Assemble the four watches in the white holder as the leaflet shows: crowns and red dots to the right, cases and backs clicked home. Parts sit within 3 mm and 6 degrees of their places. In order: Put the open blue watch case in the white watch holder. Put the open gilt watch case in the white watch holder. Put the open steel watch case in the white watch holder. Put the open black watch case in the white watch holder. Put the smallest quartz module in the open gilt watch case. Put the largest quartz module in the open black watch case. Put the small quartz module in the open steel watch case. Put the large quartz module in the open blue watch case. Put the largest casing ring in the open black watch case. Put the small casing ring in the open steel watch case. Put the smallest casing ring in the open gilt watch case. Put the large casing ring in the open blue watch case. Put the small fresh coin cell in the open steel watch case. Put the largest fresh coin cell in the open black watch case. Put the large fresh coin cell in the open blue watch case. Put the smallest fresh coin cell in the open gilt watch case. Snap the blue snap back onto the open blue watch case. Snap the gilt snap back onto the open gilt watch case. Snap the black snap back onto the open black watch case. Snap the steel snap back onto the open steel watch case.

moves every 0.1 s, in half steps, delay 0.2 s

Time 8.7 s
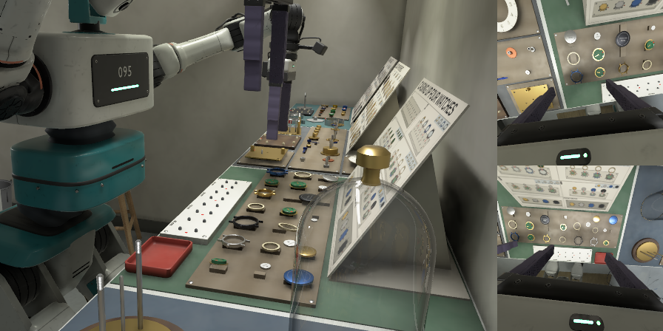C516 R508520437500600500469500405128e440467406 L520557521498600497476496403128e494500593

L501498502502500499500
hold
hold
R489512481500498500460 L502540499500494500460
R476526460500498500460 L500578497498486501460
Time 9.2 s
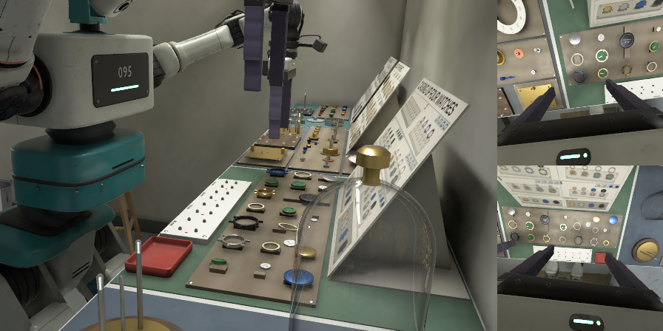C516 R508520437500600500469500405128e440467406 L521556522500600500477500403128e494498592

R466536440500498500460 L500582497498484501460
R461540429500496500500e454512437 L502564499500488500500e506516501
R458544425500496500460e453514438 L500536500500492500500
R457546427501498502460e454524437 L499510498
R457546427501498502473e458540429 L500500500500500500460
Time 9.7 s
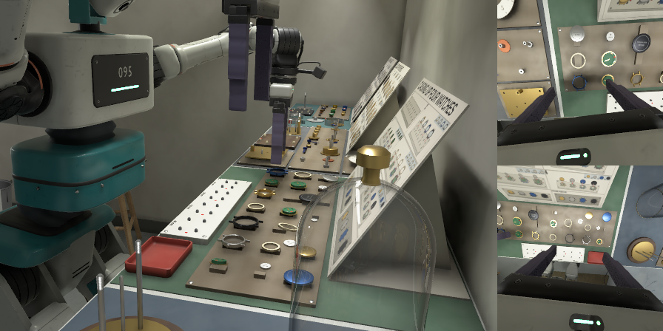C516 R501528425501600500471500404105e432469394 L521572522499600500487500401128e496503592

R456546426498496501500e458546432 L500498500500500500460
R456544426498496501500e452542444 L500500500500500500476
R457544427e454548447 L500500500
R461542429498496501500e458554449
R463540435
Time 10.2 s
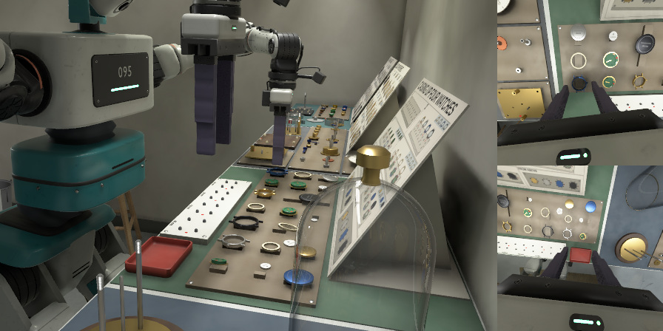C516 R488540404500600500474501403059e418479376 L521574521499600500488500401058e496504592

R472530451500498500500
R481520467500498500500
R490512483
hold
hold
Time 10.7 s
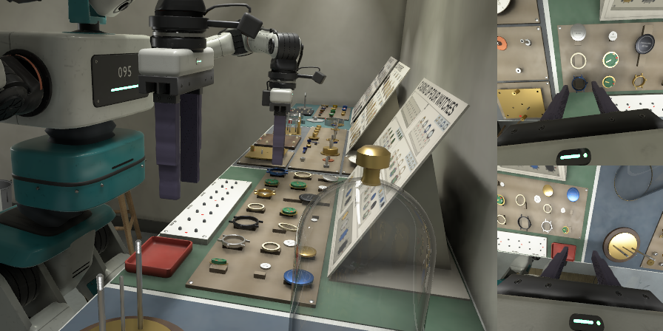C516 R479550389501600501477501403059e408490366 L521574521499600500488500401058e496503592

hold
L500520500
L502538499
R500500500 L503536500
L501522502
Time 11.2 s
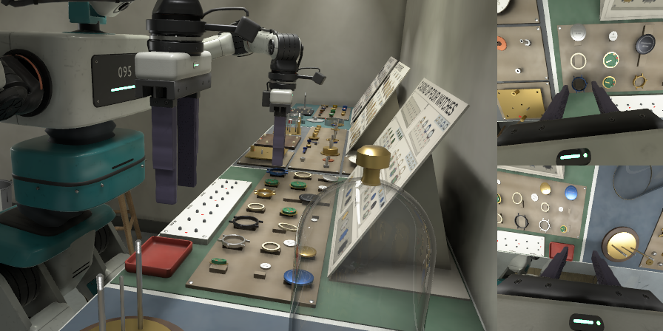C516 R479550389500600500477500403059e408491366 L521575521500600500488500401058e496504592

L498510501
hold
hold
L500500500500502500476
hold
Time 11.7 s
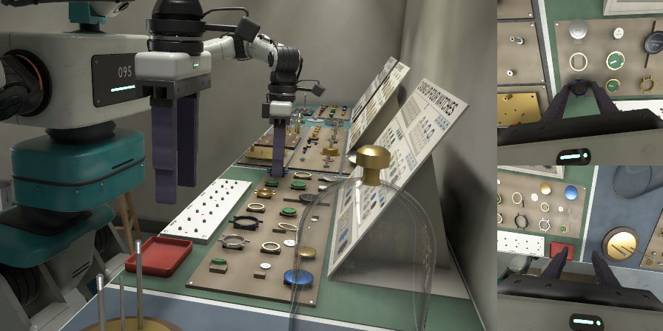C516 R479550389500600500477500403059e407491366 L521581521499600500488500401058e497506592

hold
hold
hold
hold
hold
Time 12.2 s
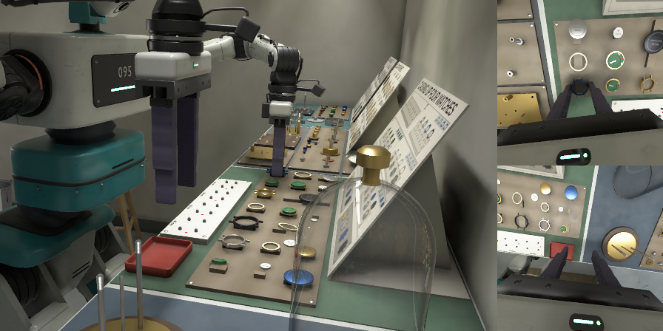C516 R479550389500600500477500403059e407491366 L521581521499600500487500401044e497506592

hold
L500486500
L499472496
L488474477502500499500
L475484456502502499500
L465490434500504500500
L454492420498504501500e526476437
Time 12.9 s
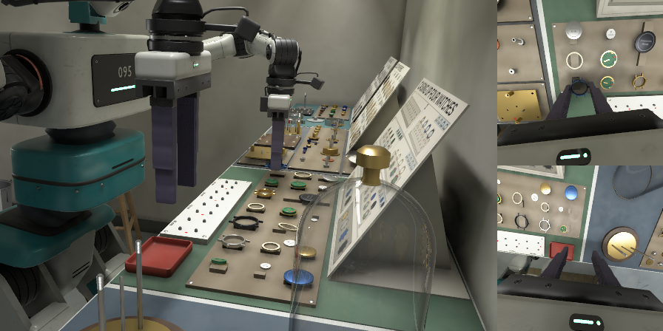C516 R479550389500600500477500403059e407491366 L519576518500600500487500401044e497505591

L450496415500504500500e526474427
L452500414500504500500e524480424
L452500414498504501500e520484421
L452500414497504500500e516486419
L452500414497504500500e512488415
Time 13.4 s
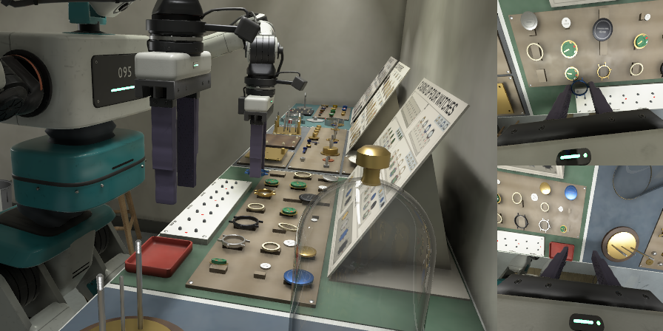C516 R479550389500600500477500403059e408491366 L507575496500600501483501401044e504499572

L452500414498504501500e506490414
L453500415498504501500e501496410
L453500415498504501500e495496412
L454500420498504501500
L459500426497506500500
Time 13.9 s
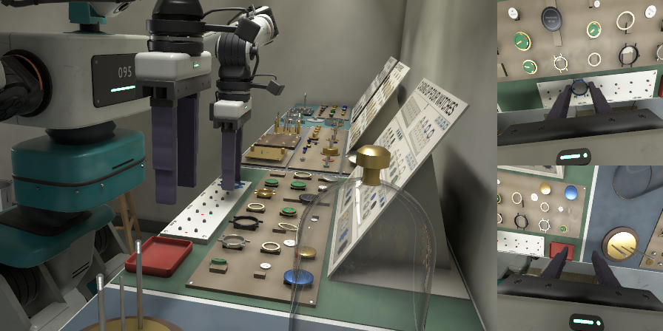C516 R479550389500600500477500403059e408491366 L493575472500600501480501402044e506495547

L468502442
L478504459
L489508478500502500500
L496512495500502500500
L501510502
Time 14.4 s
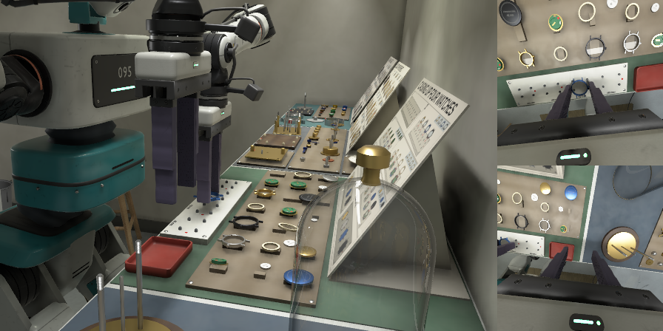C516 R479550389500600500477500403059e408491366 L484576456500600500477500403044e503496529

hold
L500500500
hold
L500500500
L500506500
L500514500
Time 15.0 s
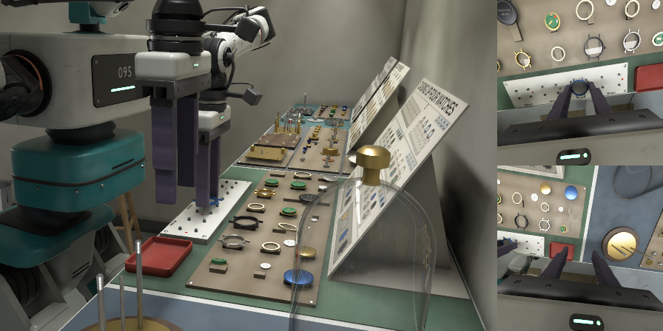C516 R479550389500600500477500403059e407491366 L484577456500600500476500403044e503497528

L498514501
L500510500
L500506500
hold
hold
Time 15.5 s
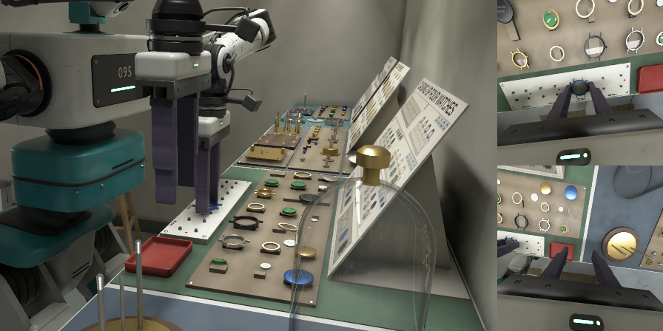C516 R479550389500600500477500403059e407491366 L484580456500600500476500403044e504498527

L500500500500500500510
L500500500500500500507
hold
hold
hold
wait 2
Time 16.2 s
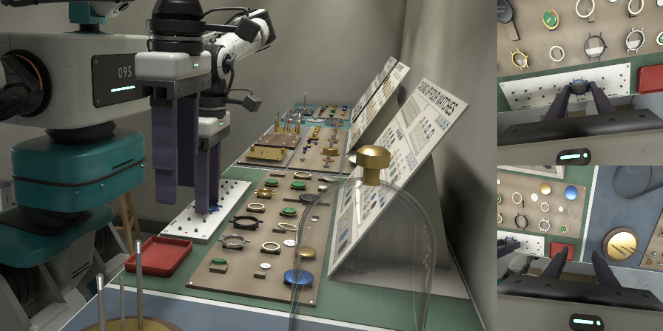C516 R479550389500600500477500403059e407491366 L484580456500600500476500403051e504498527

hold
L501492502
L502486503500500500480
L500488503
hold
L500500500
hold
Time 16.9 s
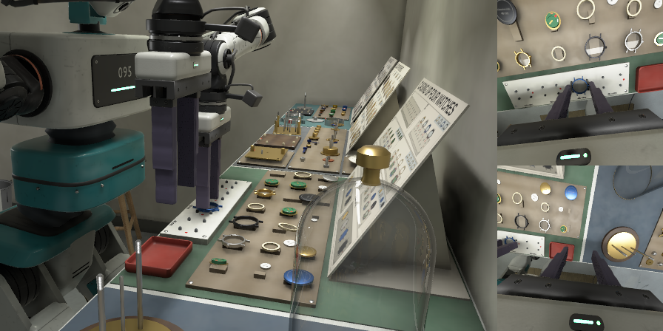C516 R479550389500600500477500403059e407491366 L484578457500600500476500403035e504497528

L500508500
L500516500e499498498
Le499498498
hold
hold
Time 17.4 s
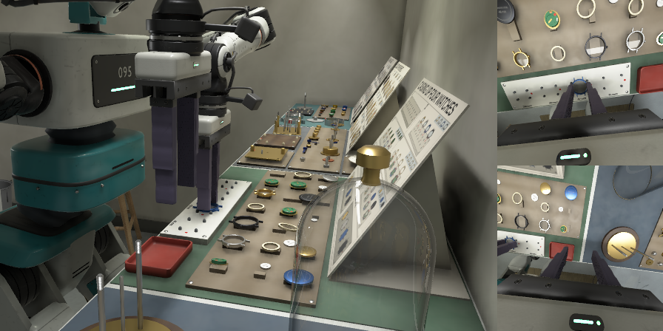C516 R479550389500600500477500403059e407491366 L484579457500600500476500403031e504497528

L500512500
L500518500
L500524500
L500528500
L501528502
hold
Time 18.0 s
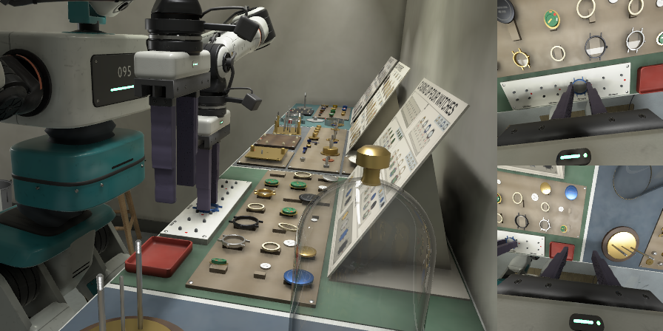C516 R479550389500600500477500403059e407491366 L484580457500600500476500403031e504497527

hold
L501502502
L504478502500498500518
L518468514498496501500
L532472531500492500500
L549484544500488500500
L561490550500488500500e509494560
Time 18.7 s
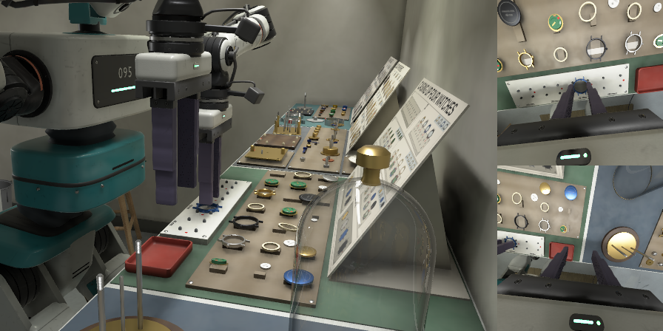C516 R479550388500600500477500403059e407491366 L485576458500600500477500403031e504496530

L566496556500488500500
L564498557500488500500
L560500552500488500500
L557500548502488499500
L544500537502490499500
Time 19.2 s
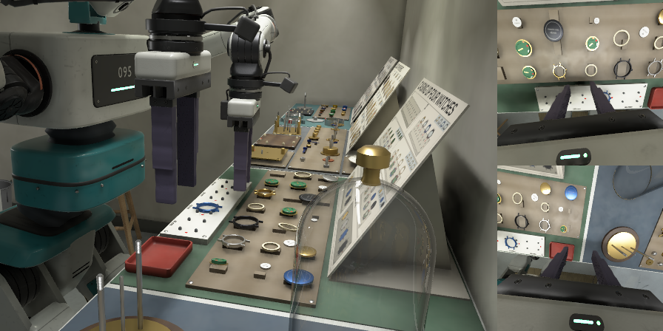C516 R479550389500600500477500403059e407491366 L501573472500600499489499401049e507496546

L529500526502492499500
L515502514
L505500504500498500500
hold
hold
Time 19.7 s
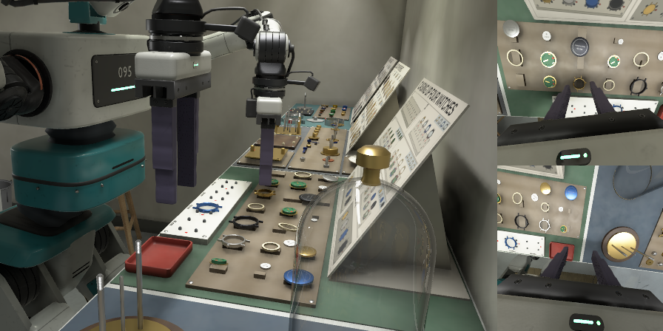C516 R479550389500600500477500403059e407491366 L512574481500600500497500400049e507498555

L500520500e501502494
L500540500
L500536500
L500522500
L500510500
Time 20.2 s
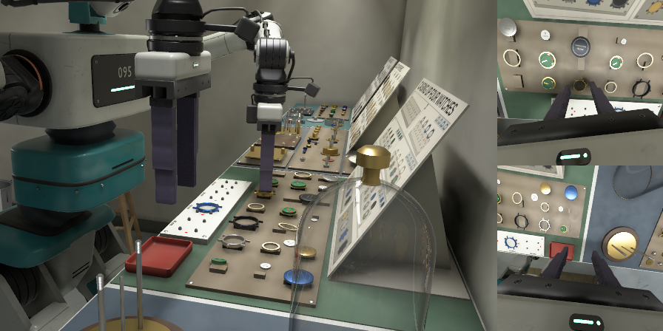C516 R479550389500600500477500403059e407491366 L512578481500600500497500400049e508499555

hold
hold
L500500500500500500476
hold
hold
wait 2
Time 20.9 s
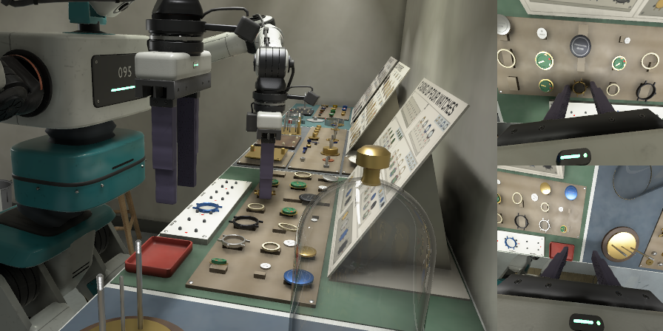C516 R479550389500600500477500403059e407491366 L512581481500600500497500400049e508500555

hold
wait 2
L500486500
L497472502
L477474516500508500500
L452484532500516500500
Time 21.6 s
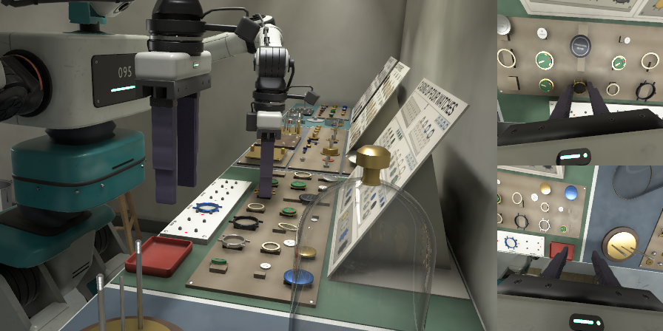C516 R479550389500600500477500403059e407491366 L512580481500600500497500400036e508500555

L434490545500518500500e488484541
L426492551501520502500e486484545
L437498543501518502500
L455504530501514502500
L476510515501508502500
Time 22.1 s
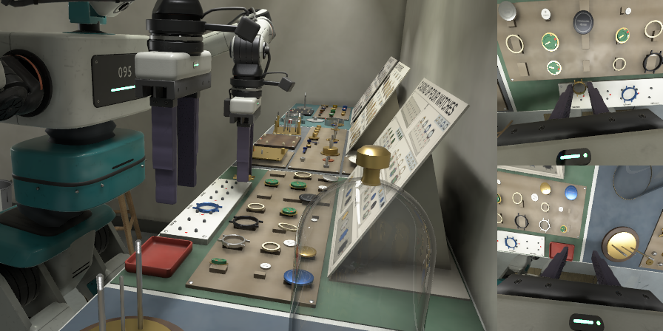C516 R479550389500600500477500403059e407491366 L499575490501600499484499401036e505496564

L494514505
L498510501
L500504500
hold
hold
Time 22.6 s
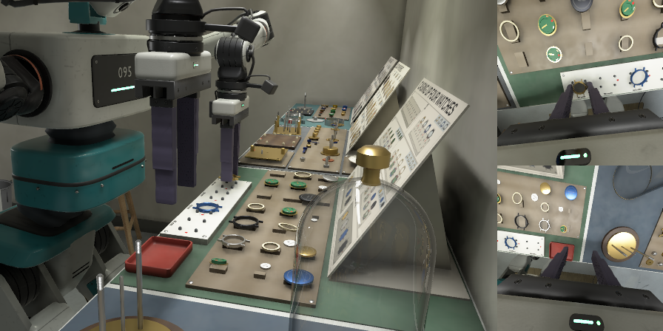C516 R479550389500600500477500403059e407491366 L493577494500600500477500403036e505497567

L500508500
L500514500500502500500
L500514500
L500510500
L500506500
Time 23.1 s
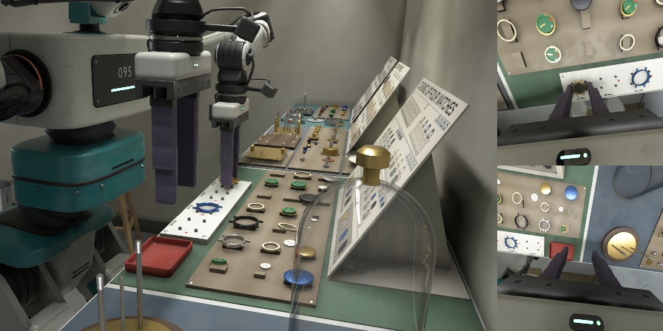C516 R479550389500600500477500403059e407491366 L493579494500600500476500403036e505498567

hold
hold
L500500500500500500510
L500500500500500500507
hold
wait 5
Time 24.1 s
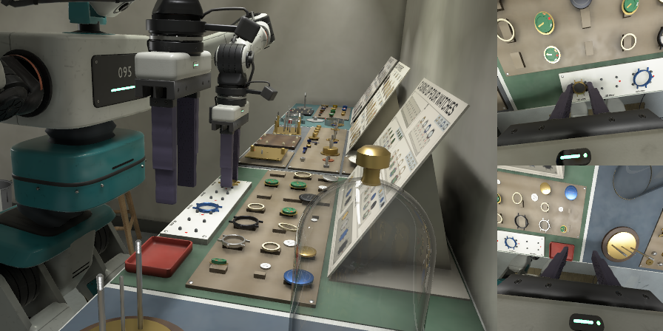C516 R479550389500600500477500403059e407491366 L493580494500600500476500403043e506499567

hold
hold
L501492502
L500486503500500500480
L500488503
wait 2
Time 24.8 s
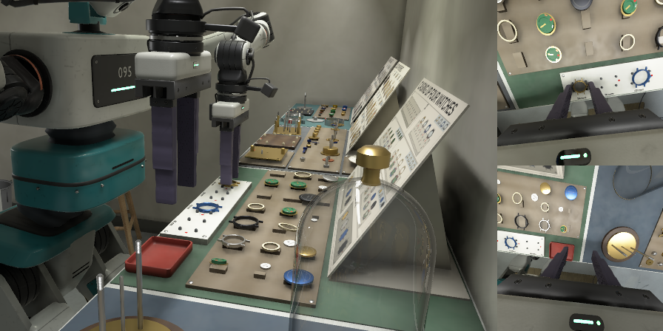C516 R479550389500600500477500403059e407491366 L493578495500600500476500403043e505498568

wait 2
L500502500
L500508500
L500514500
L500516500
L500518500
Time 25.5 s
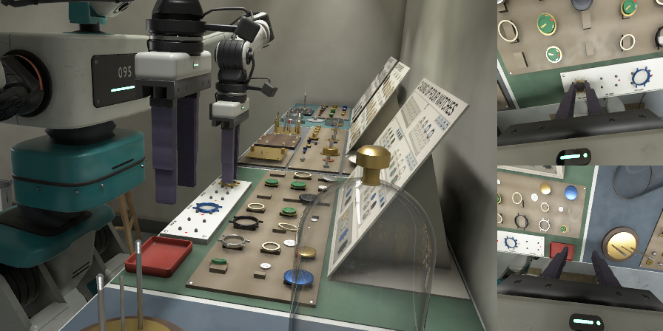C516 R479550389500600500477500403059e407491366 L493579495500600500476500403023e505498568

L500524500
L500528500
L500528500
hold
hold
R513514518498504501494 L500502500e497494500
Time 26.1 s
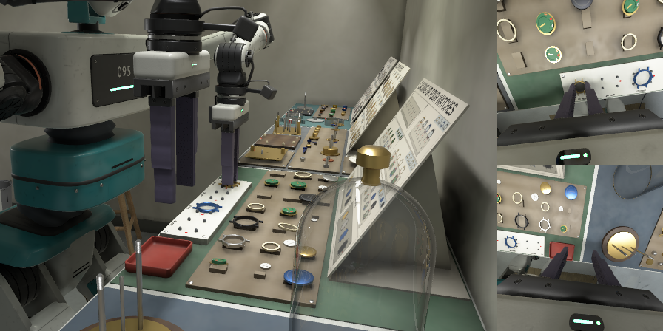C516 R479550389500600500477500403059e407491366 L493580495501600500476500403023e506499567

R524528537498508501500 L502474503
R532540554501510502500 L510444520
R537548567500510500500e555484522 L519430540
R542552571499510498500e562484527 L529440560
R542552571502512499500e561490530 L536456573
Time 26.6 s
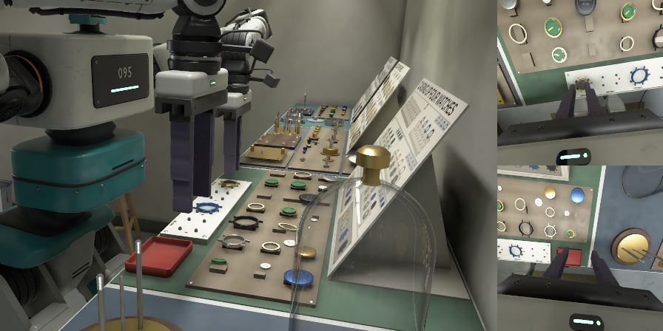C516 R484557398499600500471500404053e414490368 L494572498500600500476500403023e504496570

R538550566502512499500 L538472576
R536546560502510499500 L539480578
R530536548500510497500 L540472579
R519526533500508497500 L539460578502498499500
R509512519 L536456573e465506543
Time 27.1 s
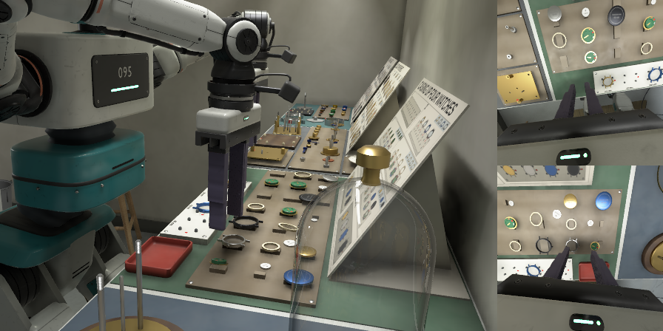C516 R495571416499600500461499408053e432487377 L505562518500600499476499403023e495499591

L534458567e469502535
R500500500 L526466553
L519478536
L511490519
hold
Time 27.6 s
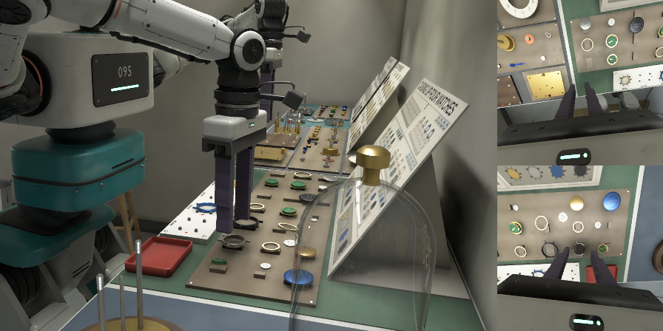C516 R497573419500600500459500409053e436488379 L514551536500600499477499403023e486502603

L500500500
hold
R500504500
R500520500 L500500500
R501536502500498500500
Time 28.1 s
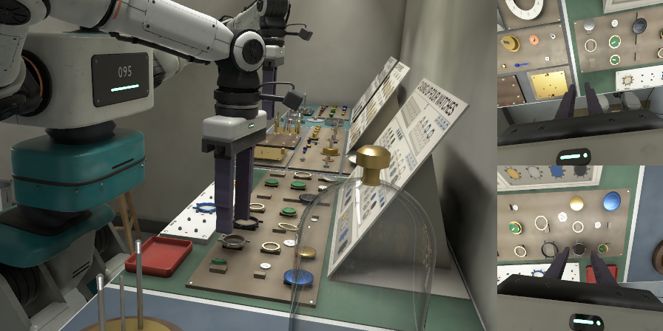C516 R497573419500600500459500409053e436488379 L514550537500600500477500403023e485502604

R501534502
R500522500
R499510498
hold
hold
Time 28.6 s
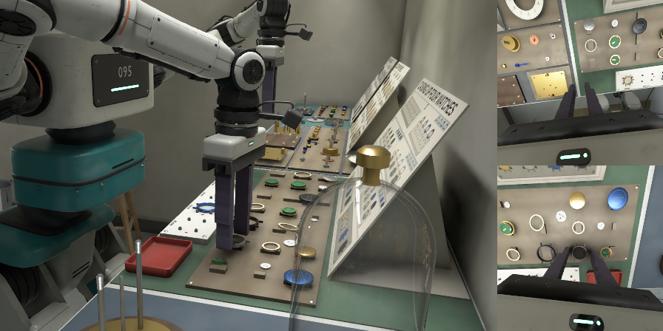C516 R497580419500600500460500409053e438490379 L514550537500600500477500403023e485502604

R501500502500500500476
hold
hold
hold
hold
hold
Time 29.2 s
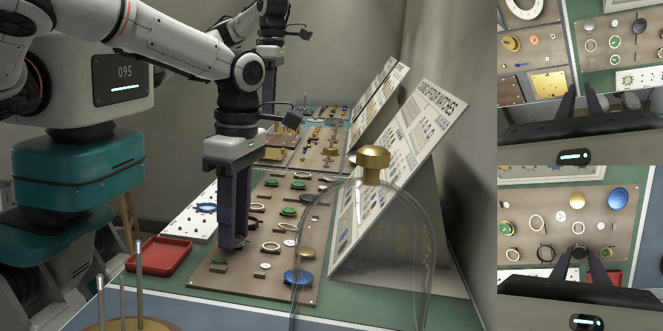C516 R497580419500600500460500409040e438491379 L514550537500600500477500403023e485502604

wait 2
R500486500e496488505
R500472503
R496474525500498500500
R490484554500494500500
R486490579500492500500
R483492596501490502500e534478547
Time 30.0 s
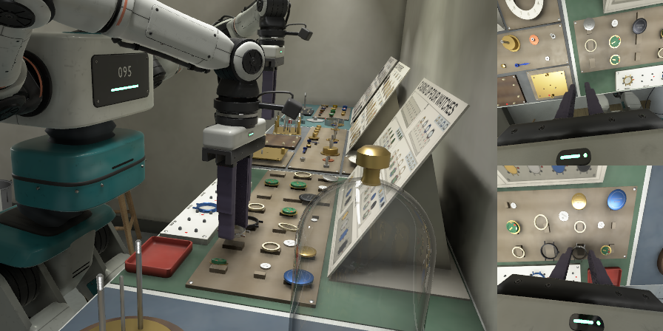C516 R497576422500600500460500408040e438488380 L514550537500600500477500403023e485502604

R482496605501490502500
R483498606500492500500
R482502605500492500500
R483502602503490500500e534488564
R483500596503492500500
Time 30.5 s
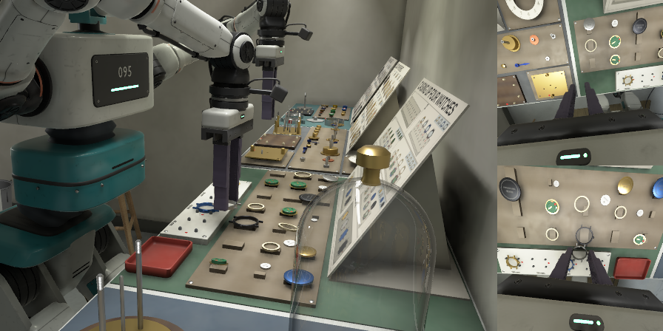C516 R493574448500600499468499405040e447483393 L514550537500600500477500403023e486502604

R486498589502492499500
R487502571502492499500
R491506549503494500500
R496510525
R500512507
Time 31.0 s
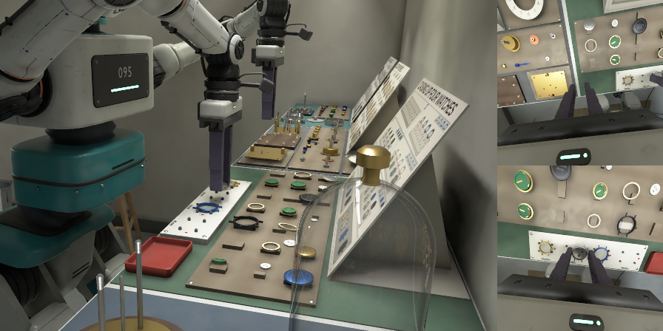C516 R488575473500600499476499403040e456481411 L514550537500600500477500403023e486502604

R500508500500500500500
R499504498
hold
hold
R502508499500498500500
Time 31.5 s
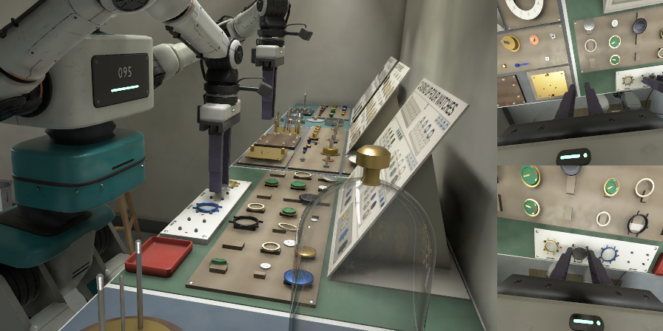C516 R488577476500600500477500403040e458482413 L514550537500600500477500403023e485502604

R500514500
R500514500500498500500
R500510500
R500506500
hold
